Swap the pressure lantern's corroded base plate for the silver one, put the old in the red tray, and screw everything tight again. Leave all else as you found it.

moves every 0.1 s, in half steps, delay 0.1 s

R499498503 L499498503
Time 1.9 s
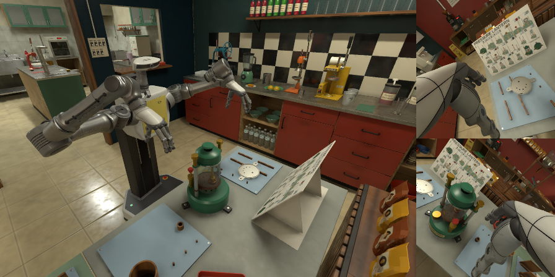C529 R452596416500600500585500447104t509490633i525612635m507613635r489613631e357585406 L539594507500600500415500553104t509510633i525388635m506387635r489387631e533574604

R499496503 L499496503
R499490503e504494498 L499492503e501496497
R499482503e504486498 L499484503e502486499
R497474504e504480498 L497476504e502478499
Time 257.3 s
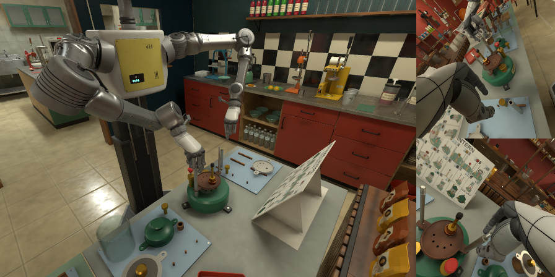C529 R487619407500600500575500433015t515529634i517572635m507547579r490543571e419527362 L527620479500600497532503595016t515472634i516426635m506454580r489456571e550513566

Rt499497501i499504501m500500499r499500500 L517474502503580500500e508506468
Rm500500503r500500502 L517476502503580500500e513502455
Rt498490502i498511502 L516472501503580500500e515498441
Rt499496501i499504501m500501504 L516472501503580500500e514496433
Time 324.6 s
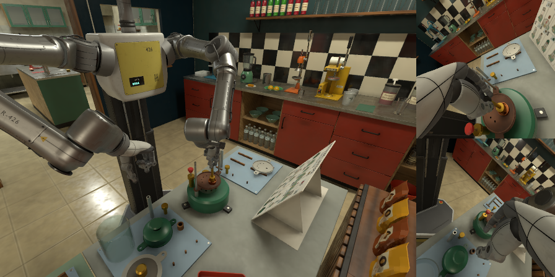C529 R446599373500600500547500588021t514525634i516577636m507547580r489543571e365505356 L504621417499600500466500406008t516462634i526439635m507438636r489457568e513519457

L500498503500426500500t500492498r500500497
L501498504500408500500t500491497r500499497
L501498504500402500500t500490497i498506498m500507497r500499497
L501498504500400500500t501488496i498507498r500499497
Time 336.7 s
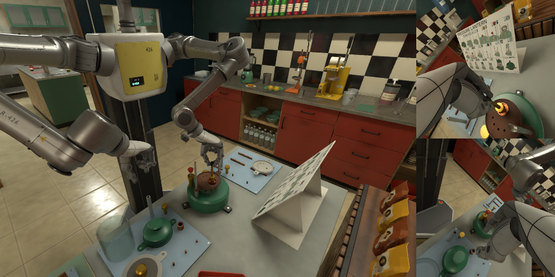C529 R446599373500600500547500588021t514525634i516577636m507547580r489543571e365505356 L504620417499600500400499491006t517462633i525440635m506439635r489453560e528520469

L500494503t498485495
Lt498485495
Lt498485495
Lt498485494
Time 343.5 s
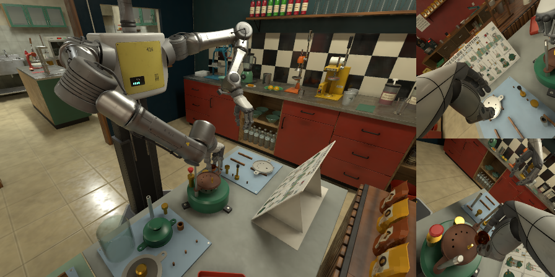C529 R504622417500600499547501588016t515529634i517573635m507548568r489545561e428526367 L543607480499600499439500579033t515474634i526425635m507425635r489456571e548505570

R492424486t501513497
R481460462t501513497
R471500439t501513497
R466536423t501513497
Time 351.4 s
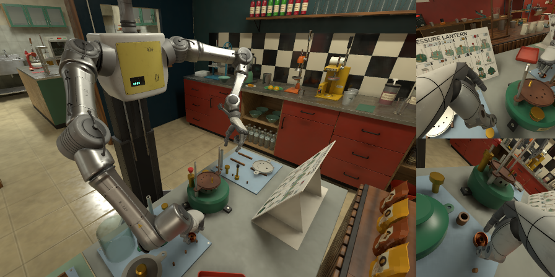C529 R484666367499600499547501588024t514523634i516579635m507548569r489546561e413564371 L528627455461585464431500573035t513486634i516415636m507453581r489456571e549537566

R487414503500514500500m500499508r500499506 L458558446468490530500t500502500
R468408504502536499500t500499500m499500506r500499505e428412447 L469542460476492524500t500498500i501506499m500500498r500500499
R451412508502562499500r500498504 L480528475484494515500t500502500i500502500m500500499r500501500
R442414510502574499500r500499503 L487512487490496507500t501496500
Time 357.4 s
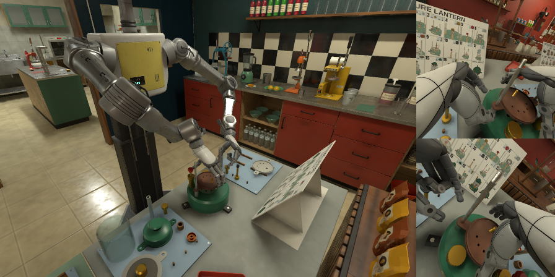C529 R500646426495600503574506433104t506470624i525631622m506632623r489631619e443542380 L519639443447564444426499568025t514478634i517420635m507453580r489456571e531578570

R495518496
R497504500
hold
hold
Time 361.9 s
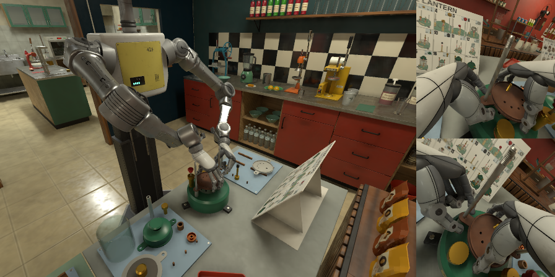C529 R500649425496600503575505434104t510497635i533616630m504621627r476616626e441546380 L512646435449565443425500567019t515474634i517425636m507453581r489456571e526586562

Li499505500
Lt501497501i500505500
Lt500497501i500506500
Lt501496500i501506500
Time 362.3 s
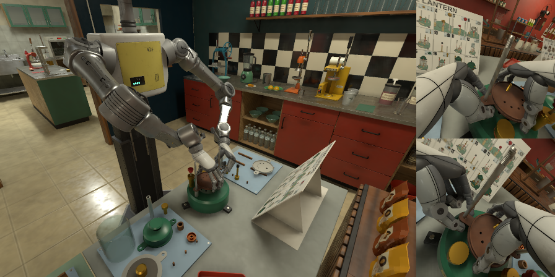C529 R500649425496600503575505434104t510497635i533616630m504621627r476616626e441546380 L512646435449565443425500567013t515471634i516430636m507453581r489456571e527586562

Lt501495500i500501500
Lt501494500i500500499
hold
Lt500497499i501508498m500500499
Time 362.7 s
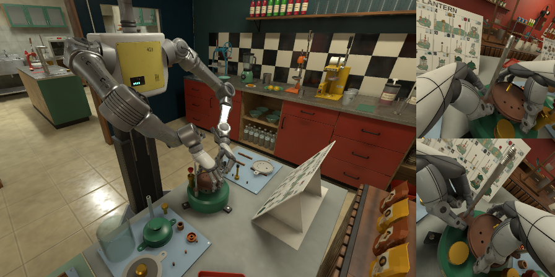C529 R500649425496600503575505434104t510497635i533616630m504621628r476616626e441546380 L512646435449564443425500567008t516466635i517430636m507453581r489456571e527586562

Lt500494497i501514497m500500497r500500498
Lt501489496i503518496m500500496r500500497
R497488500 L497488500t501488496r500500497
R497470500e508472497 L496470501t501487496m500500497r500500497
R497456500 L496456501t501487496i502514495m500500497r500500497
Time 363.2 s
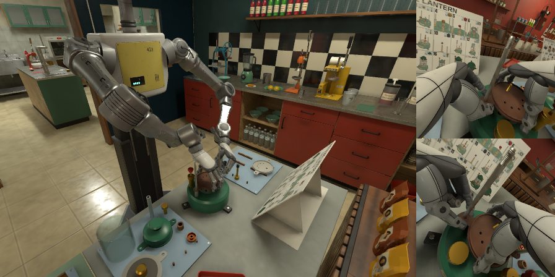C529 R500649425496600503575505434104t510497635i533616630m504621628r476616626e441546380 L512646435449565443425500567007t516466634i517433636m507453577r489456569e527586562

R497450500 L496452501t501488496m500500497r500500497e535456493
R497448500 L497450500t501488497i501515495m500500497r500500497
R497448500 L497448500t501488496m500500497r500499497
R497448500 L498448501t501488497m500500497r500499497
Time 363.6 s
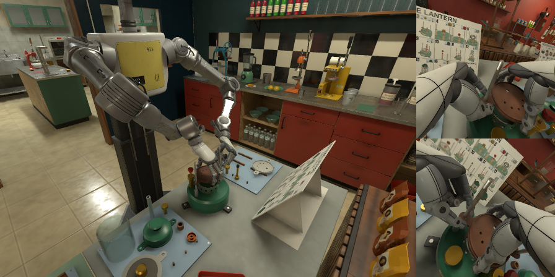C529 R500639425496600503575505434104t510497635i533616630m504621628r476616626e442538378 L512636435449565443425500566007t516466634i517433636m507453573r489456565e534577562

R497448500e504458495 L498450501t501487497m500500497r500499497
R497448500 L498450501t501487497m500500497r500499498
R497448500 L498450501t501487496m500499497r500499498
R497448500 L497448500t501487496r500499499
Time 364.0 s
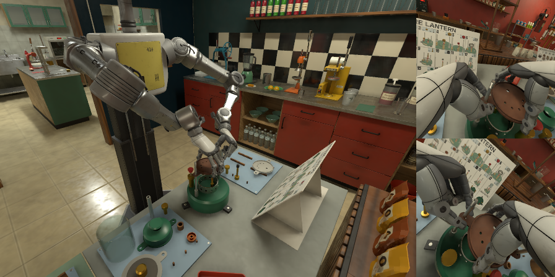C529 R500626425496600503575505434104t510497635i533616630m504621628r476616626e441527376 L512624435449564443425500567007t516466634i517433636m507453569r489454561e541566561

R497450500e500458497 L497450500t501487496m500499499e524454492
R497450500 L498450501t501487496
R497448500 L498448501t501487496
R497452500 L498452501t501487496i502514496
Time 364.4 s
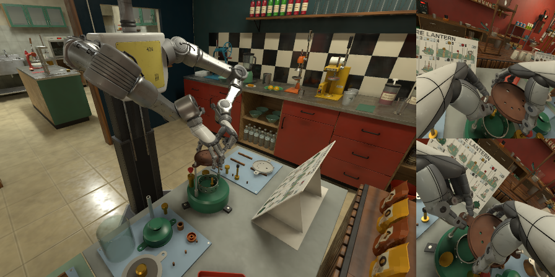C529 R500616425496600503575505434104t510497635i533616630m504621628r476616626e441519375 L512613435449564443425500567008t516467634i517434636m507452568r489454560e545557561

R497458500 L497458500t501487496
R497470500 L496470501t501487496
R497484500 L498484501t501487496
Lt501487496
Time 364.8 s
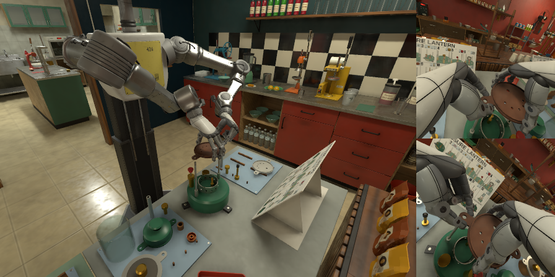C529 R500609425496600503574505433104t510497635i533616630m503621628r476616626e440514374 L512606435449565443425500567008t516466634i516433636m507452568r489454560e547553561

Lt501487496
Lt501487496
L496498501t500493498i501507498
Lt500500501i500501500
Lt500501500i500499500
hold
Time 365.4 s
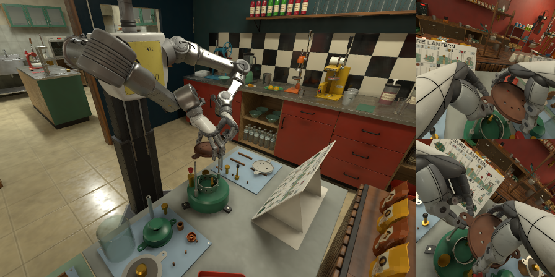C529 R500608425496600503574505433104t510497635i533616630m503621628r476616626e440514374 L513605435449565443425500567009t516467634i516433636m507452568r489454560e547552561

Lt500501499i500500499
Li500499500
Lt499505500i499495500m500500501
Lt499508500i500491499m500500502r500502505
Lt498510500i500490499m500501508r500501506
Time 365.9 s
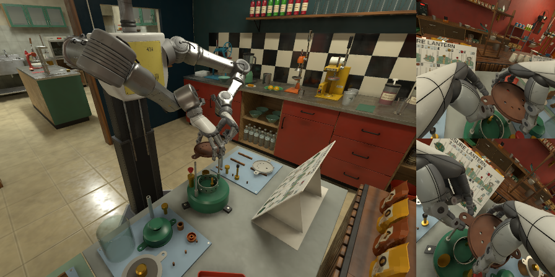C529 R500608425496600503574505433104t510497635i532616630m503621628r475616626e440514374 L513605435449565443425500567015t515471634i516428636m507452568r489454560e547552561

Lt499507500m500501505r500501506
Lt500503500i500497500m499500507r500501506
Lm499500506r500501505
hold
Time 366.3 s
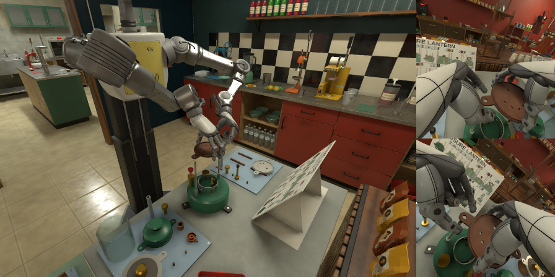C529 R500608425496600503574505433104t510498635i532616630m503621628r475616626e440514374 L513605435449565443425500567026t514479634i516420635m507452576r489456569e547552561

Lm500500502
L497496500m500500501
hold
L502490506
L512480519
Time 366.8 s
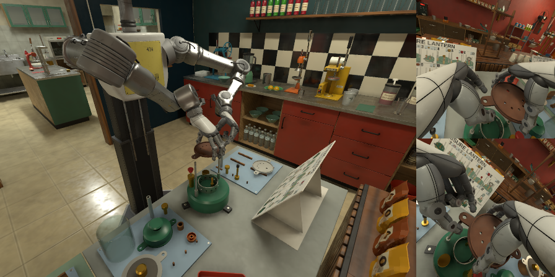C529 R500608425496600503574505433104t510498635i532616630m503621628r475616626e440514374 L513605435449565443425500567026t514478634i516420635m506453580r489456571e547552561

R496490495e500486500 L529472531503500498500e508452530
R498476484 L544470544506500495500e508430534
R499474460 L557486547513502490500e509420528
R502486430 L566514543521502484500
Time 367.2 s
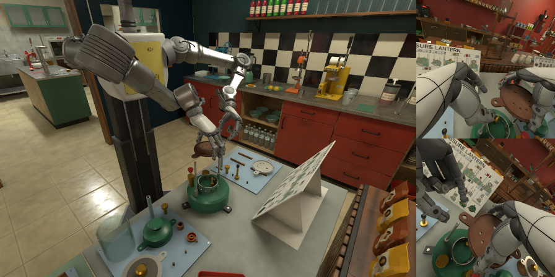C529 R500605422496600503574505433104t510498635i532616630m503621628r475616626e437510373 L521600443451568445425500567026t514478634i516420635m506453580r489456571e548538569

R502498408 L569534537525502480500
R502502398 L571538536529502478500
R503504396500502500500e452492474 L572538538529502478500
R503506399e459494479 L569538540529502478500
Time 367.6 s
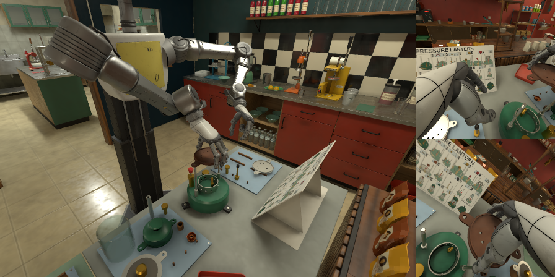C529 R501605405495600504574506433104t510498635i532616630m503621628r475616626e427509367 L535607451460581458426498568026t514478634i516420635m506453580r489456571e550528568

R504510401e459502479 L570540542527502476500
R504514401e468510484 L572540541527500476500
R501520400e472514486 L569540537529500478500
R502524400e480516490 L569538538529502478500
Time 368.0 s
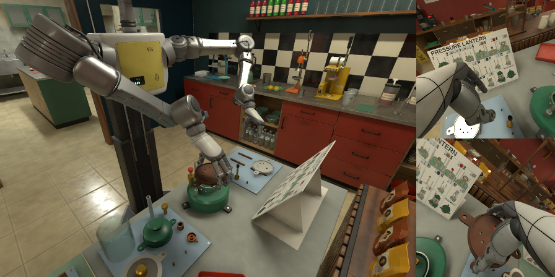C529 R503608383495600504574506433104t510498635i532616630m503621628r475616626e419508362 L552617461474594476427497568026t514478634i516420635m506453580r489456571e551520564

R503528402500502500500 L565538536529502478500
R504528404 L561536534526502478500e510488457
R504528404 L550530529521500481500e508494458
R502528405 L534520522516500488500
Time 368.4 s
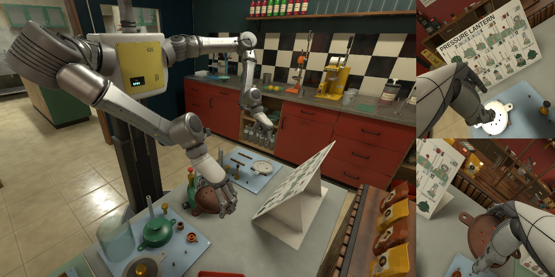C529 R504615361494600504573507433104t510498635i532616630m503621628r475616626e415512360 L568626469489599496427495568026t514478634i516420635m506453580r489456571e553517557

R502528405 L519510511510500493500
R504526404
R502528405499502498500e529530511
R504528406 L497498502
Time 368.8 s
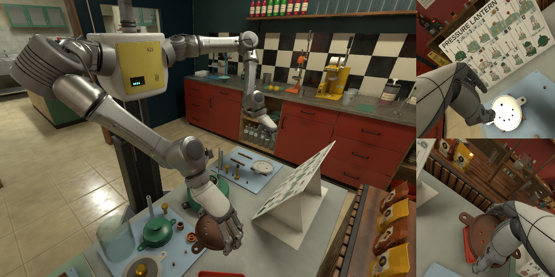C529 R505621339494600505573508433104t510498635i532616630m503621628r475616626e416517360 L574629473495600504427494568026t514478634i516420635m506453580r489456571e554516553

R505526408e541548517
R504526414e540560519
R503520429499502498500e538556523
R502514450
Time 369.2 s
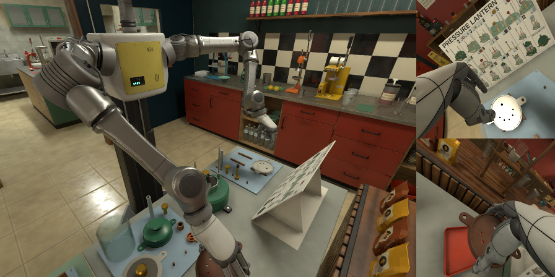C529 R506628318494600505573508432104t510498635i532616630m503621628r475616626e423525364 L574629473495600504427494568026t514478634i516420635m506453580r489456571e553516553

R500506474
R500502493
hold
hold
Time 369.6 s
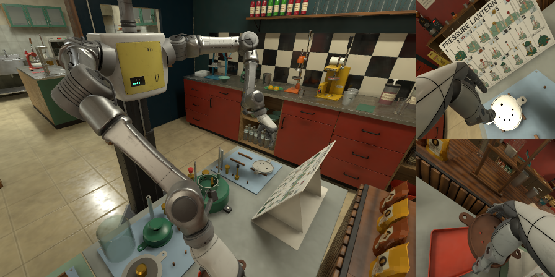C529 R507630310495600505573508432104t510498635i532616630m503621628r475616626e426531366 L574629473495600504427494568026t514478634i516420635m506453580r489456571e553516553

L497498500
hold
R495496506
R495496509
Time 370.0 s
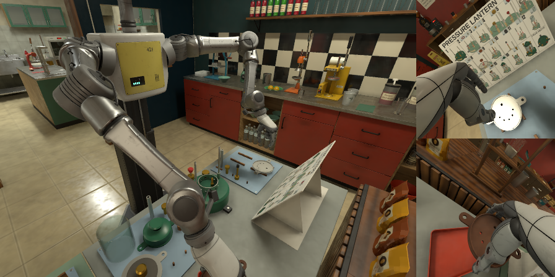C529 R508630310494600505573507432104t510498635i532616630m503621628r475616626e427532366 L574629473495600504427494568026t514478634i516420635m506453580r489456571e553516553

hold
R495496506
hold
hold
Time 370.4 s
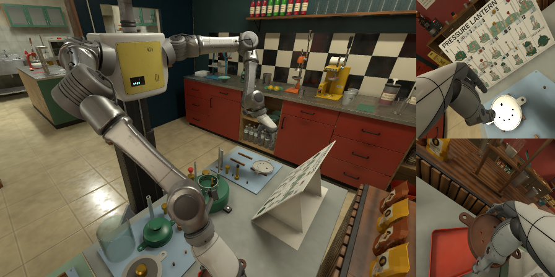C529 R507630311494600505573507432104t510498635i532616630m503621628r475616626e426531366 L574629473495600504427494568026t514478634i516420635m506453580r489456571e553516553

hold
R495500504 L498502501
R495512504e506522505 L498514501e502520493
R494528505e507540502 L496530501e500534493
R495540504e506552505 L496542501e502546493
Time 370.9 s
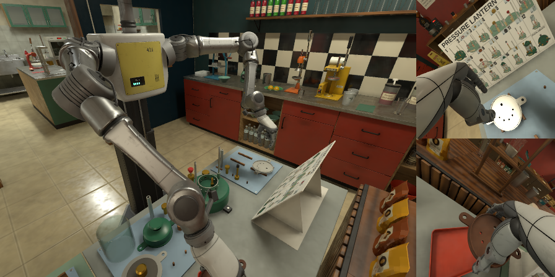C529 R507632311495600505573507432104t510498635i532616630m503621628r475616626e427532366 L574631473495600504427494568026t514478634i516420635m506453580r489456571e554518553

R497542502e509554508 L499544498e501546492
R496540505e508550507 L498540501e501544492
R495534504e505546504 L498534501e501540494
R495534504e505548504 L496536501e501544494
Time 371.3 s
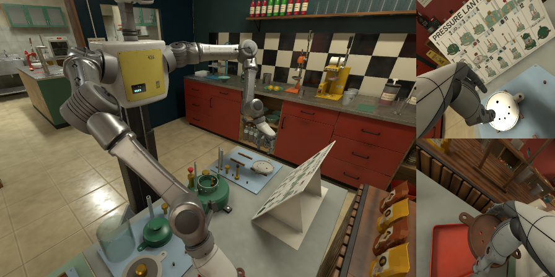C529 R507642311494600505573508432104t510498635i532616630m503621628r475616626e427542367 L574641473495600504427494568026t514478634i516420635m506453580r489456571e554527553

R494536505e505550504 L497538500e501544492
R495530504e505542504 L497532500e501536492
R495534504e508544504 L497534500e500538493
R495536504e505548504 L498536501e501542494
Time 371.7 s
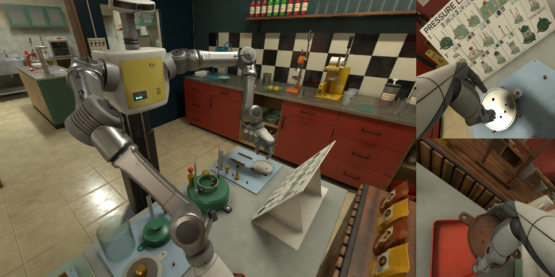C529 R507650311494600505573507432104t510498635i532616630m503621628r475616626e427550367 L574649473495600504427494568026t514478634i516420635m506453580r489456571e554536553

R496536505e505550504 L498536501e501542494
R495532504e505546504 L498534501e502538493
R495522504e504536502 L498526501e501530494
R495508504e502522499 Le499516496
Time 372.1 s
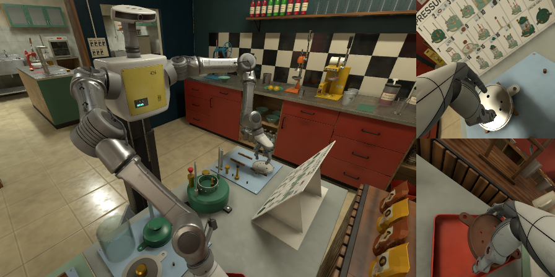C529 R507659311494600505573507432104t510498635i532616630m503621628r475616626e427559367 L574657473495600504427494568026t514478634i516420635m506453580r489456571e554544553

Re503510500 L496500501
hold
hold
hold
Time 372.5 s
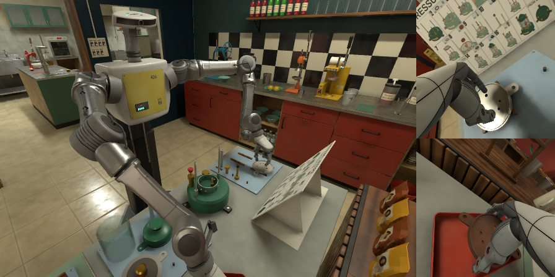C529 R507660311495600505573507432104t510498635i532616630m503621628r475616626e426560366 L574659473495600504427494568026t514478634i516420635m506453580r489456571e553546553

R496512501502498499500
R494526502503498498500
R494530502
R496524501502500499500
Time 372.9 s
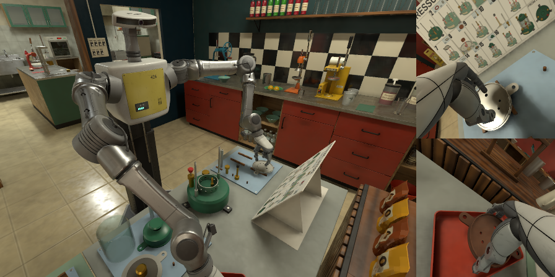C529 R507663311495600506573508432104t510498635i532616630m503621628r475616626e427564367 L574659473495600504427494568026t514478634i516420635m506453580r489456571e553546553

R495520504
R495516504 L498498501
R495514504
R495512504
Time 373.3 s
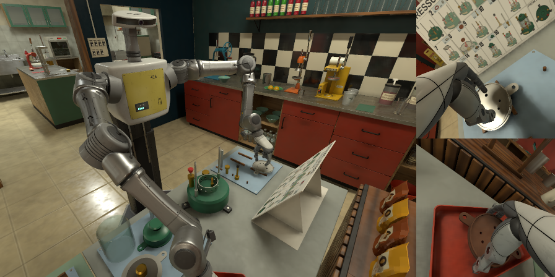C529 R507669311495600507573508433104t510498635i532616630m503621628r475616626e428570369 L574659473495600504427494568026t514478634i516420635m506453580r489456571e553546553

R495506504
hold
Ri499496501m500498501r501496501
hold
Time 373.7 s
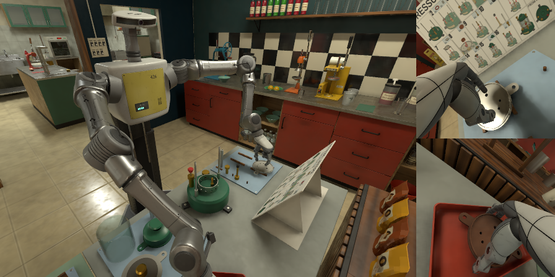C529 R507670310496600507573507433104t510498635i532616630m503620627r475615626e429573370 L574659473495600504427494568026t514478634i516420635m506453580r489456571e553546553

Rt501510502i499497501
R498500504t500503500i500499500m500499500r500499500
R500500503t500500499i500501500m499500500r500501500
Rt500500499m500501500r500501499
Rt500500499i500501499m500501499r500502499
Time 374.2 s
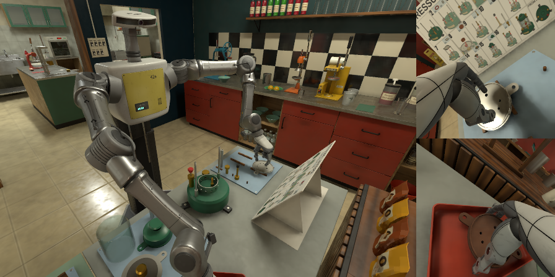C529 R508670310496600506573507432104t510496634i532616629m503620627r475616626e429574371 L574659473495600504427494568026t514478634i516420635m506453580r489456571e554546553

Ri500501499m500502499
R494498505
R494492505t500500501
R494486505r500499500
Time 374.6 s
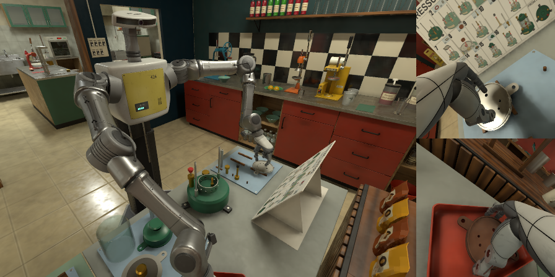C529 R508671310496600507573507432104t510496633i532618628m503622626r475617625e430574371 L574659473495600504427494568026t514478634i516420635m506453580r489456571e554546553

R494482505t500496499i498502499m501500500r503501500
R495484506t499490496i496505499m502502501r507505500
Rt498487494i495506499m503502501r509506500
Rt499489495i495504499m502502501r508504500
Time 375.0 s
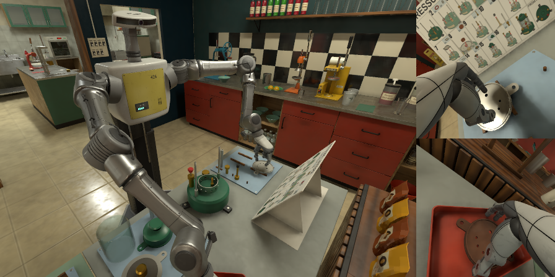C529 R508668310495600507573508433104t509492633i530620628m504623626r478619625e429571370 L574659473495600504427494568026t514478634i516420635m506453580r489456571e553546553

R495496504i497501500m501500501r506501501
Rt500497499i498499501m501499502r504500501
Ri499499502m501498502r503500501
hold
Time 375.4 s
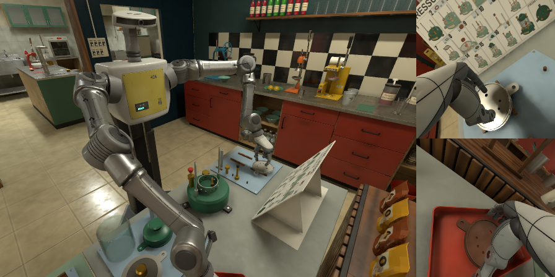C529 R508668310495600507573508433104t508481628i526624627m506625628r487623625e429571369 L574659473495600504427494568026t514478634i516420635m506453580r489456571e553546553

Rr501500500
R495494504
hold
hold
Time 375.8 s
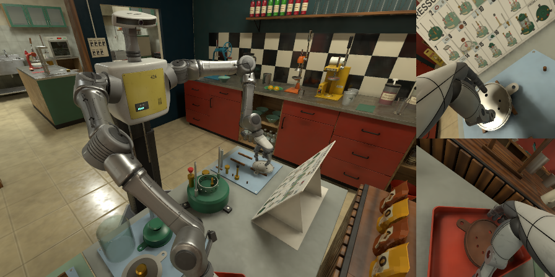C529 R508668310495600507573508433104t508480628i525623629m507623629r489623626e429571369 L574659473495600504427494568026t514478634i516420635m506453580r489456571e553546553

hold
Lt500502500i500497500m500500501
Lt497516502i501480498m500497510r500500507
Lt494537497i501461491m498473534r498490529
Lt493552485i507451483m499431539r496452549
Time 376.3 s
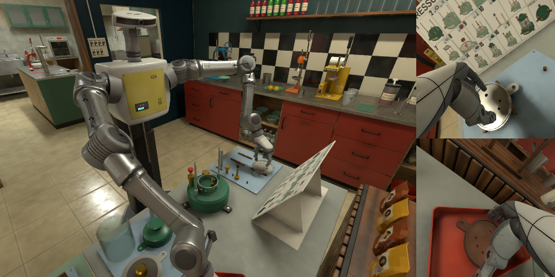C529 R508668310495600507573508433104t508480628i525623629m507623629r489623626e429571369 L574659473495600504427494568042t512488636i517408635m506452586r489456575e553546553

Lt495545479i508460481m500416522r499410533
Li507475484r500419511
Lm502470493r503452491
Lm501486493r502481490
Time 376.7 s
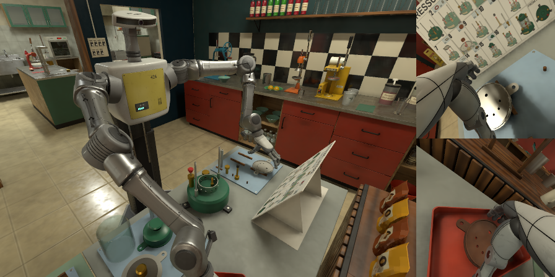C529 R508668310495600507573508433104t508480628i525623629m507623629r489623626e429571369 L574659473495600504427494568104t506538616i525360614m506367617r487370616e553546553

Lr501490494
L497506502t500498501i500504504m500502503r500500503
L496522505500500497500t501494504i500508508m500507508
L496534505t501492508i500510510m500510510r500505505
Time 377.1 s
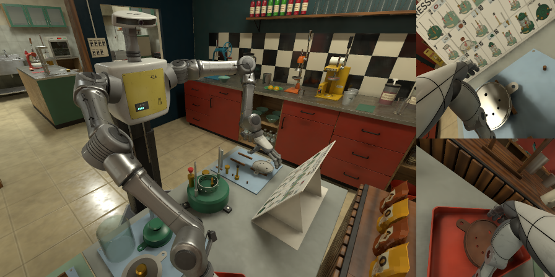C529 R508668310495600507573508433104t508480628i525623629m507623629r489623626e429571369 L574660473495600504427494568104t506538615i525360614m507361615r488360612e554547553

L497534502499498498500t501494504i500505505m500504504r500505504
L496530501t500497504i500504504m500504503r500505504
L498524501t500497502i500502501m500501500
L497514500t500495504i500504502m500502501
